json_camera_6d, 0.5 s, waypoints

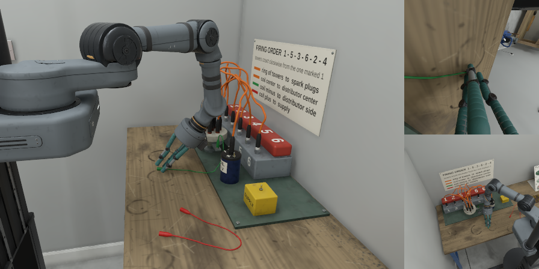R -146 116 1035, -62 72 31, -43 2 -90, 23. Base. Camera 515, 3 -93 -37
{"arm": {"position": [-0.146, 0.116, 1.035], "rotation": [0.655, 0.697, -0.293, -0.428, 0.022, -0.904], "gripper": 0.023}, "base": [0.000, 0.000, 0.000]}

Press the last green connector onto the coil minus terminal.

{"arm": {"position": [-0.146, 0.116, 1.035], "rotation": [0.655, 0.696, -0.292, -0.427, 0.023, -0.904], "gripper": 0.007}, "base": [0.000, 0.000, 0.000]}
